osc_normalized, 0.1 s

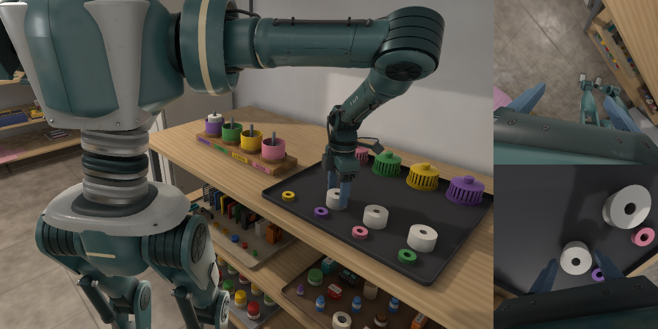R 188 -483 38, -1 0 -100, -96 -28 1, 69. L 302 284 257, 0 0 -100, 0 -100 0, 110. Base. Camera -576 -379 502, 88 16 -45, 16 -99 -2

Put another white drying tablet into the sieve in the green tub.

[0.000, 0.000, -0.003, 0.000, 0.000, 0.000, 0.10, 0.000, 0.000, 0.000, 0.000, 0.000, 0.000, -1.00, 0.000, 0.000, 0.000]
